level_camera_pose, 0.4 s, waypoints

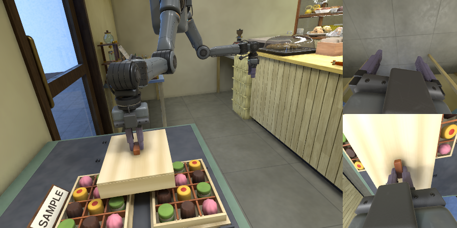R -129 313 525, 1 100 -1, -99 1 -12, 17. L 581 379 1551, 0 100 0, -14 0 -99, 94. Base. Camera 1369, -3 39 92, 100 8 0
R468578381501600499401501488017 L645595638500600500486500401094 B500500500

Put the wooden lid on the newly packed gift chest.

R496580366503600499401502488000
